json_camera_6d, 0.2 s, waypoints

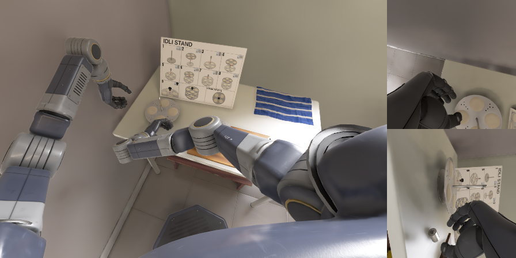R -120 18 771, 70 19 69, -15 -90 40, 32, tips 15 24 124, 21 71 125, 4 71 125, -13 70 122, -27 73 109. L -284 -140 684, 52 8 85, 67 -66 -34, 26, tips 15 -26 125, 21 -68 125, 4 -67 125, -13 -68 121, -28 -70 109. Base. Camera 710, 0 -53 -85
{"right": {"position": [-0.120, 0.018, 0.771], "rotation": [-0.698, 0.387, 0.603, -0.152, -0.903, 0.403], "gripper": 0.032, "thumb": [0.015, 0.024, 0.124], "index": [0.021, 0.071, 0.125], "middle": [0.004, 0.071, 0.125], "ring": [-0.013, 0.070, 0.122], "little": [-0.027, 0.073, 0.109]}, "left": {"position": [-0.284, -0.140, 0.684], "rotation": [-0.532, -0.750, 0.393, 0.671, -0.657, -0.344], "gripper": 0.026, "thumb": [0.015, -0.026, 0.125], "index": [0.021, -0.068, 0.125], "middle": [0.004, -0.067, 0.125], "ring": [-0.013, -0.068, 0.121], "little": [-0.028, -0.070, 0.109]}, "base": [0.000, 0.000, 0.000]}

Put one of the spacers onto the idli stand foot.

{"right": {"position": [-0.119, 0.024, 0.777], "rotation": [-0.682, 0.379, 0.626, -0.153, -0.910, 0.385], "gripper": 0.032, "thumb": [0.015, 0.024, 0.124], "index": [0.021, 0.071, 0.126], "middle": [0.004, 0.070, 0.125], "ring": [-0.013, 0.070, 0.122], "little": [-0.027, 0.073, 0.109]}, "left": {"position": [-0.284, -0.140, 0.684], "rotation": [-0.532, -0.750, 0.392, 0.671, -0.656, -0.344], "gripper": 0.026, "thumb": [0.015, -0.026, 0.125], "index": [0.020, -0.068, 0.125], "middle": [0.004, -0.067, 0.125], "ring": [-0.012, -0.068, 0.122], "little": [-0.028, -0.069, 0.109]}, "base": [0.000, 0.000, 0.000]}
